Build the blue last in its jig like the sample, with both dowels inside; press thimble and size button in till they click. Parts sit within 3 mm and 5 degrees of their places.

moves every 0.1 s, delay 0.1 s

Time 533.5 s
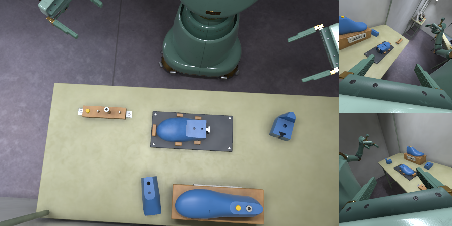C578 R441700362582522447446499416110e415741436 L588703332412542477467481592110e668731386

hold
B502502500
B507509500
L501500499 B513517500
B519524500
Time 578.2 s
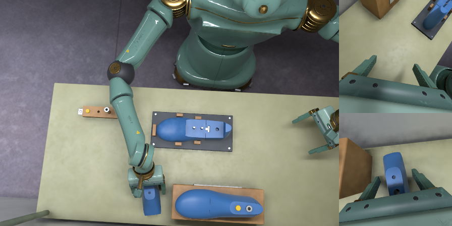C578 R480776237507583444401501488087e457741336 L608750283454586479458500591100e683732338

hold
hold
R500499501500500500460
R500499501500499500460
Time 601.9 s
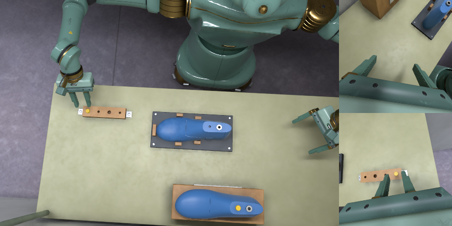C578 R421762313503586448400500495032e424736410 L608750284454586479458501591100e683732337

R502520491
R501516495500500500500
R500512499
R500509500
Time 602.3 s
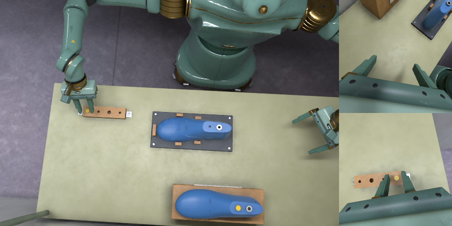C578 R422770309503586449400500495032e424735409 L608750284454586479458501591100e683732337

hold
hold
hold
R500500501500500500468
hold
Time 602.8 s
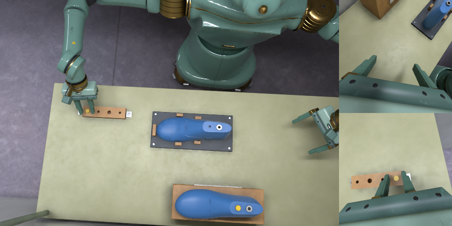C578 R422772309503586449400500495032e424735409 L608750284454586479458501591100e683732337

hold
hold
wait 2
R500491500
R502482500
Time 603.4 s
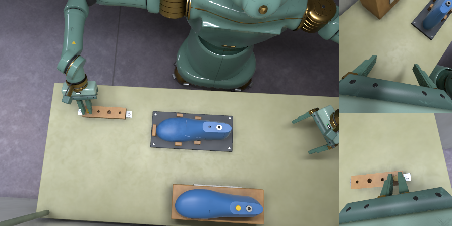C578 R422772310503586449400500495014e424735409 L608750284454586479458500591100e683732337

R512478499500499500500
R523480498500497500500
R536481495500493500500
R546481494500489500500
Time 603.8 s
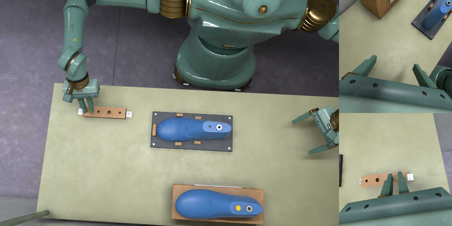C578 R428764309504586449400500492014e423733406 L608750284454586479458501591100e683732337

R552482493500487500500
R554483493500486500500
R554485493500485500500
R554486493500485500500e502482478 Le500499500
